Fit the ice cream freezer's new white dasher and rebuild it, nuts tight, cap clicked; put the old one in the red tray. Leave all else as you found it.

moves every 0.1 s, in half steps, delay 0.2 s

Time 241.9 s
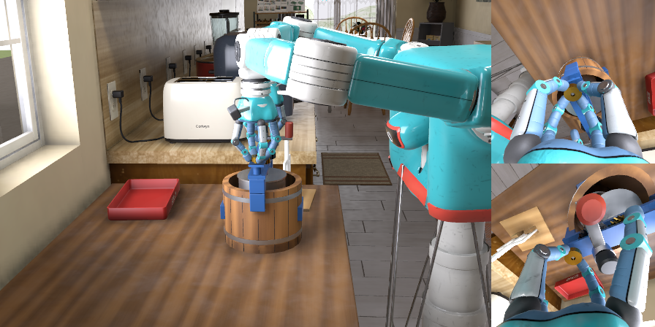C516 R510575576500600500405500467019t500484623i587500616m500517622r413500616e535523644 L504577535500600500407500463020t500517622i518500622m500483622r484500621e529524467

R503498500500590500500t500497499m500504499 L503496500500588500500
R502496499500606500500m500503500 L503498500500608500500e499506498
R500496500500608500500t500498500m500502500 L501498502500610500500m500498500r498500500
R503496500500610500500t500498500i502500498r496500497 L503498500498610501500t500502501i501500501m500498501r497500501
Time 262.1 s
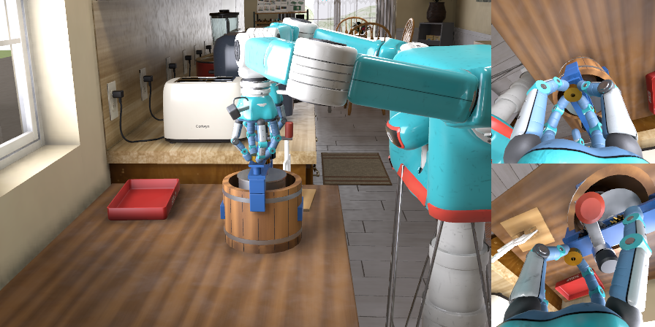C516 R510575576500600500405500470020t500483622i586500616m500516622r414500617e535524645 L504576535500600500406500466021t500517622i517500622m500483622r483500622e529524467

R503490500i495500503m500483491 L503488500t500490495i484500492m500514493r514500493
Rt500511494i495500502 Lt500489494i482500490m500516491r517500491
Rt500511495i496500502m500484492 Lt500487493i480500489m500518490r519500489
Lt500486493i479500488m500519489r520500489
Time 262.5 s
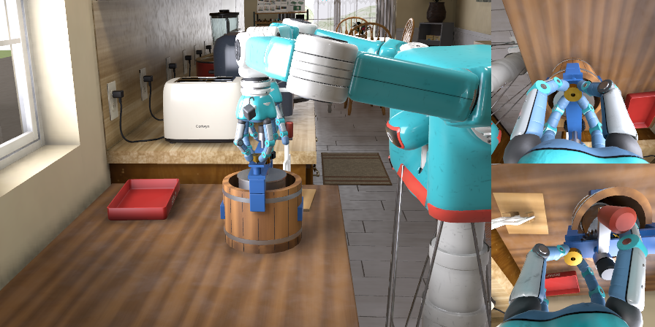C516 R510574576500600500416500445020t500483622i579500620m500516623r415500618e535524644 L504576535500600500418500442021t500517622i517500622m500483622r483500622e529523467

hold
L504492502500498500500t500493497i489500495m500510495r510500495
Rt500510495m500486493 L504496502t500501500i500500501m500500501r499500500
L503496500500514500500t500502500i501500500m500498500r498500500
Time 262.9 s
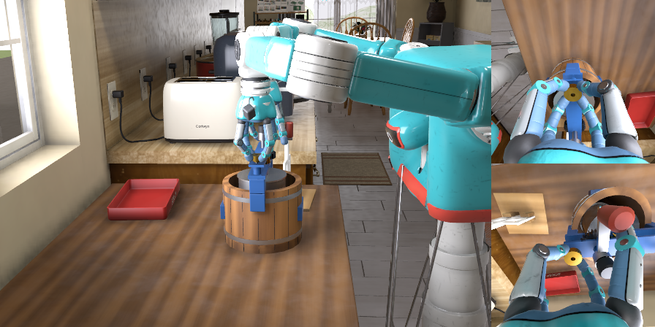C516 R510574576500600500416500446020t500483623i575500622m500516623r415500618e535524644 L504576535500600500418500442020t500517622i517500622m500483622r484500622e529523467

Rt500509496m500487494 L503498500500546500500t500503500i502500500m500497500r497500500
L503498500500576500500
L503498500500596500500i501500499
Rm500488494 L502500499498606501500
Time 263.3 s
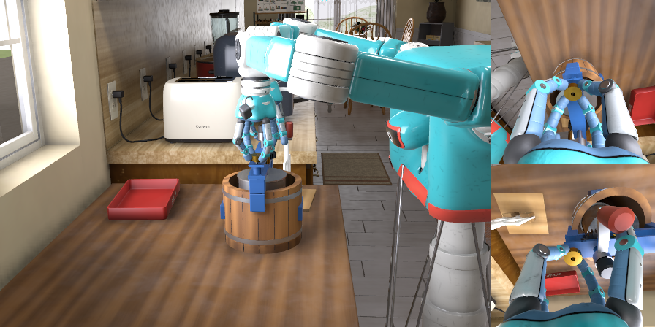C516 R511574576500600500416500446020t500483623i575500622m500516623r415500618e535524644 L504576535500600500411500455025t500520623i520500623m500481622r481500622e529524467

Rt500508496 L502500499498608501500
L503498500500610500500t500497501i497500501m500502501r502500501
Rm500489495 L503498500500610500500i498500501
L502498499500584500500t500496501i497500501m500503501r503500501
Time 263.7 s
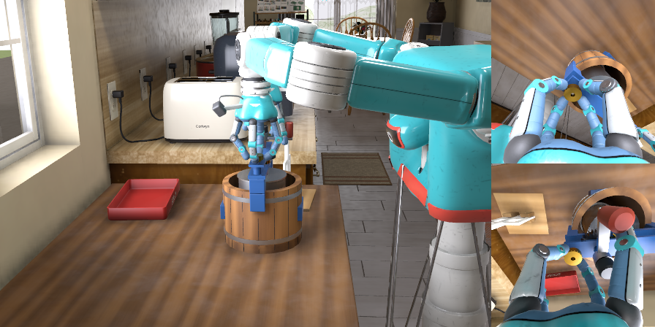C516 R510574576500600500416500446020t500483623i575500622m500516623r415500618e535524644 L504576535500600500405500530028t500521622i520500622m500480622r480500622e528526467

L503496500500538500500t500497499i496500499m500504499r504500499
L503496500500482500500t500493496i489500495m500510495r510500495
L503496500500432500500t500492495i487500493m500513493r512500494
L503496500500404500500i489500495m500510495r509500496
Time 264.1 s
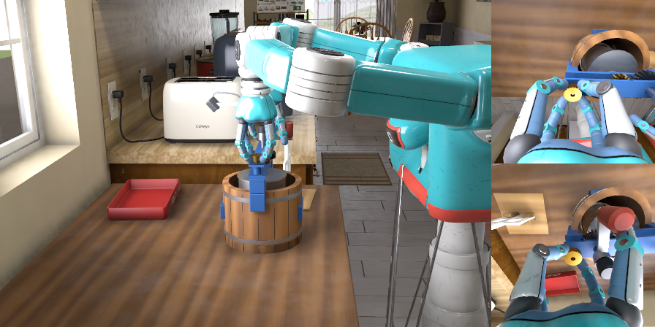C516 R511574576500600500416500446020t500483623i575500622m500517623r415500618e535524644 L504576535500600500437500578023t500518624i519500623m500482623r482500623e528528467

L503494500500394500500t500492496i488500494m500512494r511500495
L503494500500390500500t500491495i486500492m500514493r513500493
L503496500500390500500i485500492
L503494500501400502500
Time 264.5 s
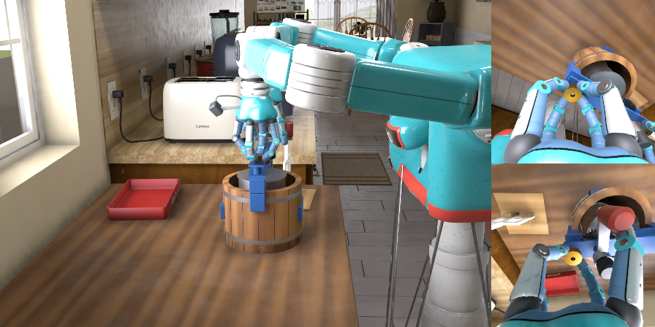C516 R510574576500600500416500446020t500483623i575500622m500517623r415500618e535524644 L504576535500600500403500525020t500517622i517500622m500483622r484500622e528526467

L503494500500414500500
L503496500500440500500t500489495i483500491m500516491r515500492
L503492500500474500500t500491496i486500493m500514493r513500494
L503490500
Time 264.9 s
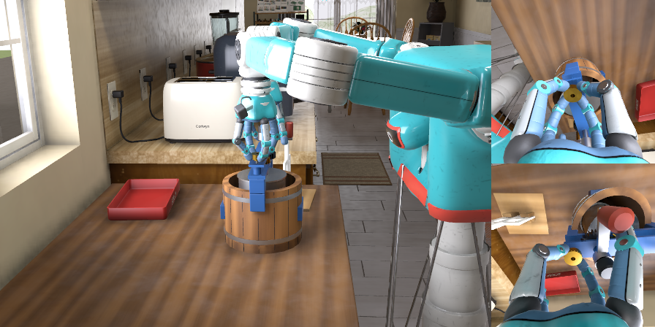C516 R511574576500600500416500446020t500483623i575500622m500517623r415500618e535524644 L504576535500600500412500452020t500516622i517500622m500484622r484500622e529524467

L503492500500500500500
hold
hold
R503476500t500513493i501500499m500482490 L503476500500502500500
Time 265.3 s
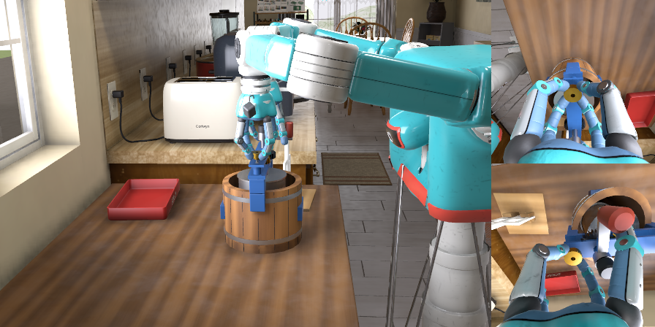C516 R510574576500600500416500446020t500483623i575500622m500517623r415500618e535524644 L504575535500600500418500442020t500516622i517500622m500484622r484500622e529523467

R503456500t500516491m500478487 L502458496500506500500
R502442499500498500500t500516491i501500500m500477487 L503460472500514500500
R498440501500494500500 L502474445500524500500t500490495i484500492m500515492r514500492
R482446517500484500500i499500500 L499500422500528500500i486500493m500514493r513500493
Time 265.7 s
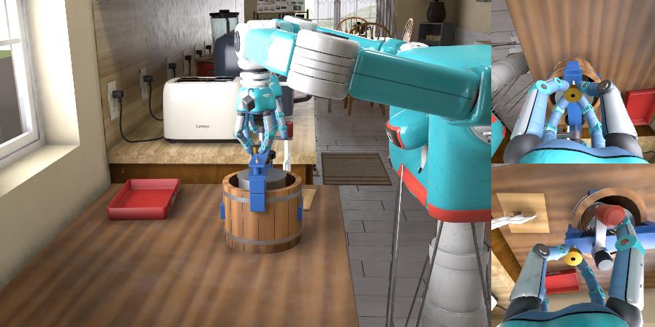C516 R511568576500600500416500446019t500484622i576500621m500516623r415500618e536520644 L504570534500600500416500445020t500516622i517500622m500484622r484500622e530520465

R460458537500476500500 L500524410500526500500
R443486553500472500500 L501544415500526500500t500491496
R433514564501472502500 L500558426498528501500
R428532567501474502500 L498576446498528501500
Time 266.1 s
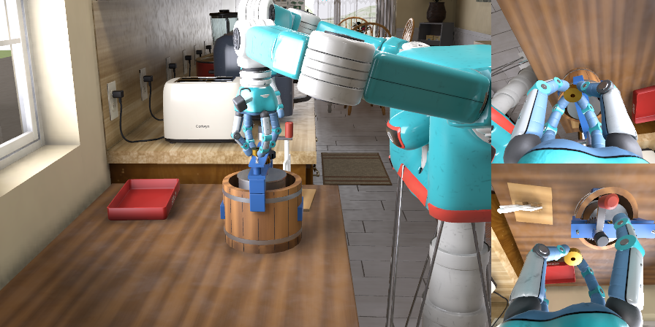C516 R504558581500600499424500434019t500484622i575500622m500516623r415500618e537519646 L504572517500600500407500463019t500516622i517500622m500484622r484500622e534524448

R431542565500474500500e500526513 L500588464500528500500e505542468
R443558553500470500500 L502594483500526500500e500544487
R458574541501468502500 L502596496500526500500
R476590524501470502500 L501598502500526500500
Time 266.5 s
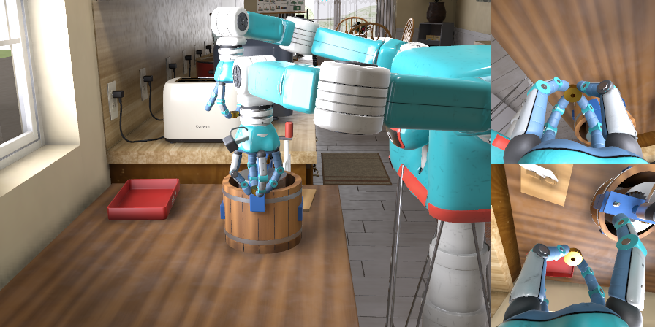C516 R490565594501600500437500422019t500484622i575500621m500516623r415500618e537523648 L504588506500600500402500481019t500516622i517500622m500484622r484500622e536531441

R490598510500474500500 L500596500500524500500
R500602503500474500500 L501592502500522500500
R503602500501474502500e498548504 L503584500498520501500e498530507
R504602499500474500500e497546500 L503564500498516501500e499534508
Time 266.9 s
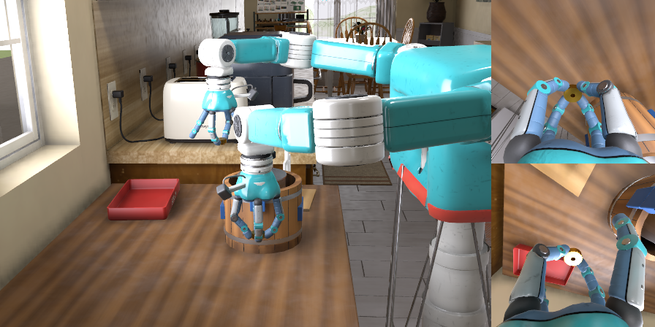C516 R483588600501600500458500409019t500484622i575500621m500516623r415500618e536537650 L504613506501600500400501503019t500516622i517500622m500484622r484500622e535546442

R504600499500476500500 L500542500501512502500t500489494i483501491m501516491r515501492e501534504
R503596500500476500500 L502522499t500491495i485501492m501514493r512501494
R500588500498478501500 Li485501493m501514493r512501494
R503568500498484501500 Li485501493m501514493r512501494
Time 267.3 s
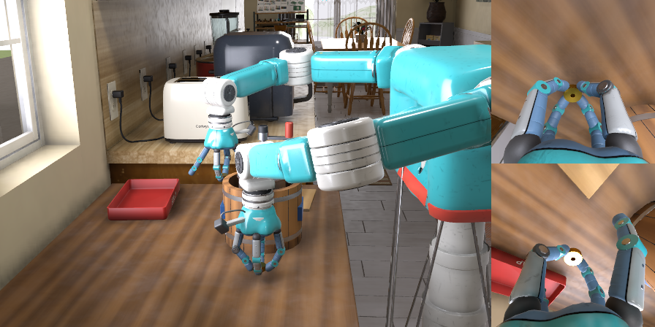C516 R483611599501600500477500403019t500484622i575500621m500516623r415500618e535548649 L504626506500600500401500514019t500516622i517500622m500484622r484500622e534551443

R503544500501488502500 Li485501493m501514493r512501494
R502520499
R502504499500498500500
hold
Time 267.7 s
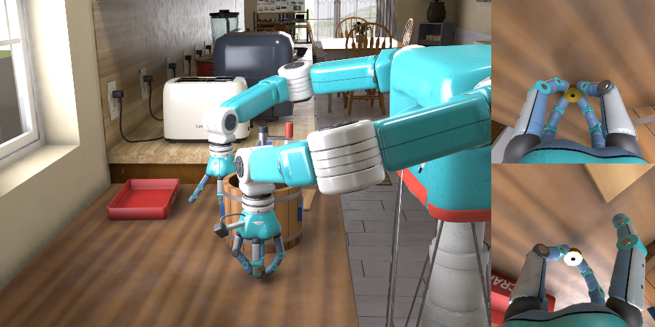C516 R483624600500600500488500401019t500484622i575500621m500516623r415500618e535554648 L504626506500600500401500514019t500516622i517500622m500484622r484500622e534551443

hold
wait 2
L500498500
Li485501492m501514493r512501494
hold
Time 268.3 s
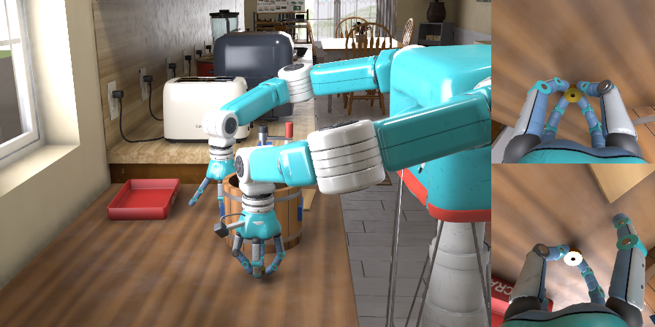C516 R483625599500600500489500401019t500484622i575500621m500516623r415500618e535554648 L504626506500600500401500514019t500516622i517500622m500484622r484500622e534551443

hold
R501498502 L502498499
R501504502 L500504500
R503508500 L500508500
R502508499 L503508500t500491496i485501492m501514493r512501494
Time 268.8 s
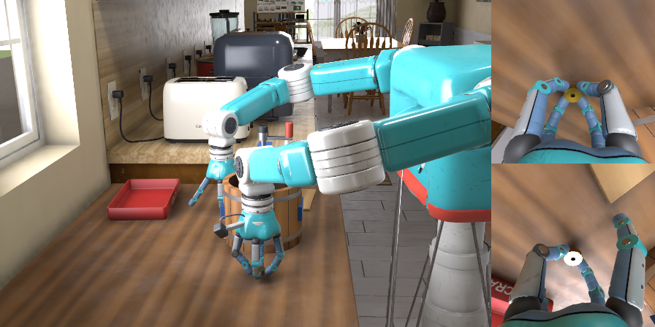C516 R483625600500600500489500401019t500484622i575500621m500516623r415500618e535554648 L504627506500600500401500514019t500516622i517500622m500484622r484500622e534551443

R502508499 L503508500i485501492m501514493r512501494
R503496500 L502496499i485501492m501514493r512501494
L502494499i485501493m501514493r512501494
Li485501493m501514493r512501494
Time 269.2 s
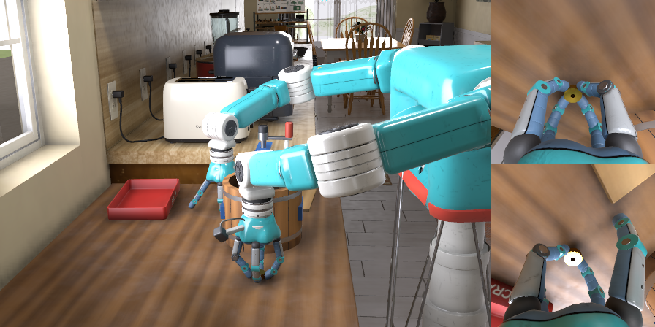C516 R483627599500600500489500401019t500484622i575500621m500516622r415500618e535556647 L504628506500600500401500514019t500516622i517500622m500484622r484500622e534553444

Li485501493m501514493r512501494
Li485501492m501514493r512501494
L501496502i485501492m501514493r512502494
Rt500512494m500483491 Lt500493497i488501494m501511495r509501496
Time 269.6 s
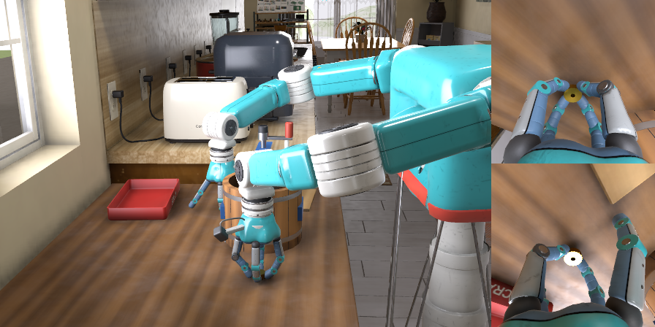C516 R483627600500600500489500401019t500484622i575500621m500516623r415500618e535555648 L504628506500600500401500514019t500516622i517500622m500484622r484500622e535552443

Rt500504498m500494497 Lt500498499i496500499m500504499r503500499
Rt500499500m500501500 Lt500501500i501500500m500499500r499500500
Rt500498500m500502500 Lt500502500i502500500m500498500r498500500
Rt500497500m500503500 Lt500503500i503500500m500497500r497500500
Rt500496500m500504500 Lt500504500i504500500m500496500r496500500
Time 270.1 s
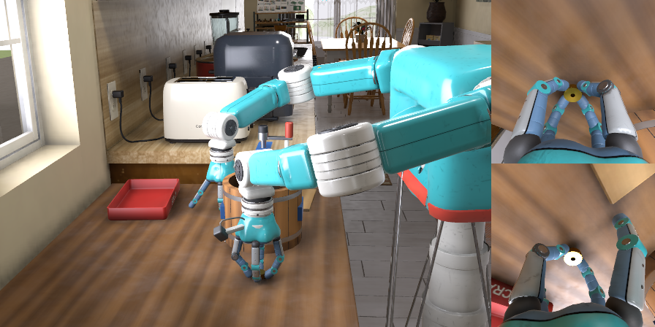C516 R483627600500600500489500401022t500482623i575500621m500517623r415500618e535555648 L504628506500600500401500514023t500518623i518500623m500482623r483500622e534552443

Rt500492500i510500495m500508500r495500496 Lt500507500i506500500m500494500r493500500
Rt500494500i513500493r492500494 Li506500500m500494500
Ri516500491r494500495 Lr495500501
Rr495500496 Lt500502501m500497501r497500501
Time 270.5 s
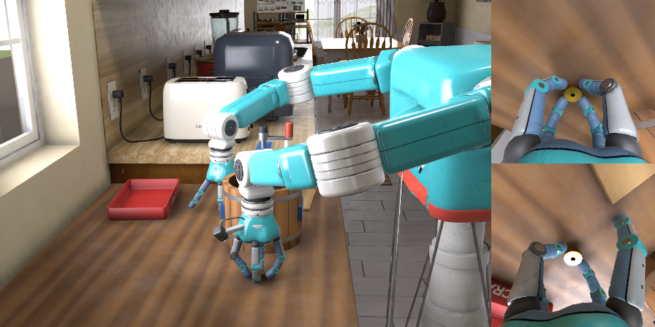C516 R483627600500600500489500401031t500477623i577500621m500521623r414500617e535555648 L504628506500600500401500514030t500522623i522500623m500479622r479500622e534552443

Ri507500495r495500496
Ri505500496r494500495
R502492499 L502492499r499500500
R502476499500502500500i503500497 L502478499500502500500
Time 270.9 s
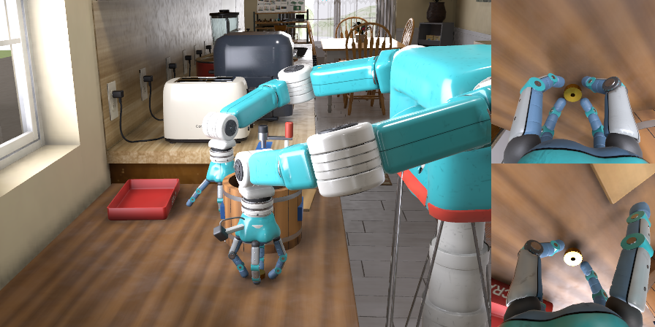C516 R483627600500600500489500401039t500474623i592500612m500526623r407500611e535555648 L504628506500600500401500514040t500526623i526500623m500474623r474500623e534552443

R501458502500506500500 L503460500500504500500
R501444502498510501500 L503448500500508500500
R502434499498514501500t500498500m500502500 L503438500500512500500t500504500i504500501m500496500r496500500
R502420499500520500500 L503424500500514500500t500512500i513500501m500488500r488500500
